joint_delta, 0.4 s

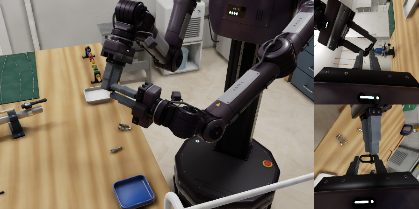R joints 29 2 1 110 1 -105 85, 605 -249 158, 55 -4 -83, 83 6 55, 39. L joints 68 -12 -113 17 53 52 -160, 620 -219 157, -2 -99 14, 12 -14 -98, 16. Torso joints 653. Camera 1267 219 665, -73 -36 -58, -44 90 1

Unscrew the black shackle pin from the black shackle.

R499500500500500501500490 L493492505483506508395487
